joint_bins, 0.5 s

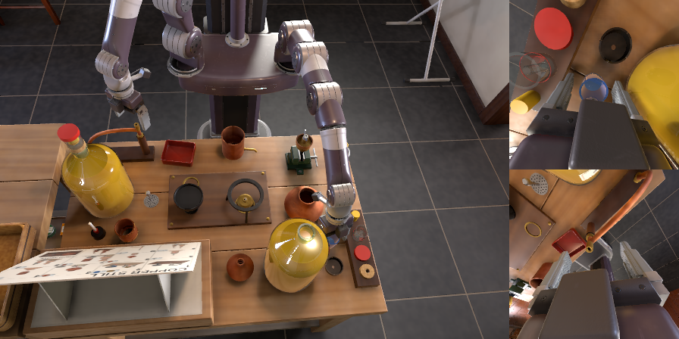R joints 35 5 10 126 0 40 -1, 298 -353 904, 0 0 -100, -57 -82 0, 94. L joints 5 73 5 41 -4 46 16, 681 257 738, 24 8 -97, 31 -95 0, 73. Torso joints 591. Base. Camera 1039 -84 1813, -50 9 -86, 9 99 6

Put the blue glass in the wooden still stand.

128 128 128 128 128 128 128 255 128 129 127 127 128 129 128 106 128 128 128 128
